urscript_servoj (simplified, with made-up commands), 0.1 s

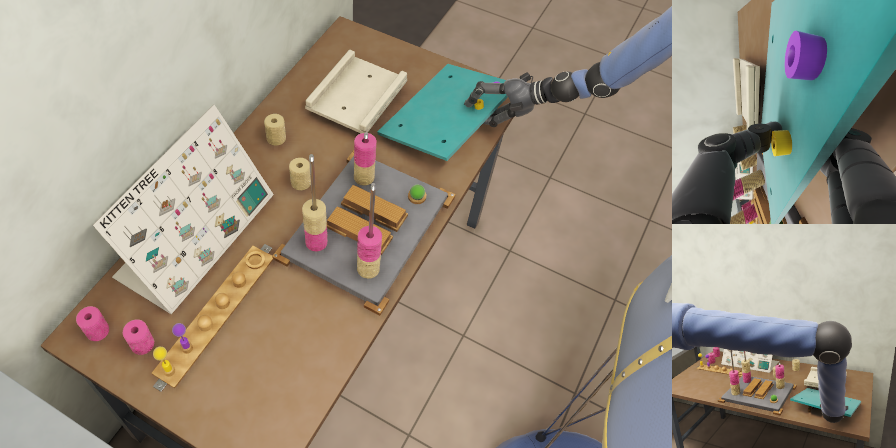R joints 72 89 -136 91 31 1 -89, 589 -814 77, 84 5 -54, -54 2 -84, 8, tips 0 -14 174, 15 17 176, -15 17 176. Torso joints 788. Base. Camera 424 588 1501, 22 -52 -83, -93 -37 -1
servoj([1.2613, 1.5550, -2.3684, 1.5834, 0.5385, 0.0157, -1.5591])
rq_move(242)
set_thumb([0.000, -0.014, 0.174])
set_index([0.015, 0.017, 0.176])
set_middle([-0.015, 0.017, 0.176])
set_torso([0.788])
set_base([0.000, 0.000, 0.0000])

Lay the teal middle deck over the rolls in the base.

servoj([1.1769, 1.5573, -2.3499, 1.5660, 0.7247, 0.0686, -1.5968])
rq_move(255)
set_thumb([0.000, 0.003, 0.166])
set_index([0.015, 0.001, 0.170])
set_middle([-0.015, -0.004, 0.168])
set_torso([0.787])
set_base([0.000, 0.000, 0.0006])
